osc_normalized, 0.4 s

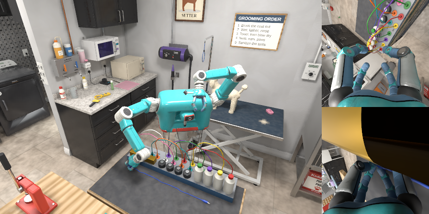R 398 -461 930, -42 -50 -76, 87 4 -50, 6, tips 0 -4 121, 15 0 122, 0 15 122, -6 0 123. L 374 11 1330, 59 -11 -80, -69 -58 -43, 44, tips 0 29 123, 29 0 123, 0 -29 123, -29 0 123. Base. Camera 1381 -332 1923, -87 9 -48, 11 99 -1

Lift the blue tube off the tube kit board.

[0.001, 0.008, 0.102, 0.000, 0.000, 0.000, 1.00, 0.000, 0.000, 0.000, 0.000, 0.000, 0.000, 0.000, 0.000, 0.000, 0.000, 0.000, 0.000, 0.000, 0.000, 0.000, 0.000, 0.000, 0.000, 0.29, 0.000, 0.000, 0.000, 0.000, 0.000, 0.000, 0.000, 0.000, 0.000, 0.000, 0.000, 0.000, 0.000, 0.000, 0.000]
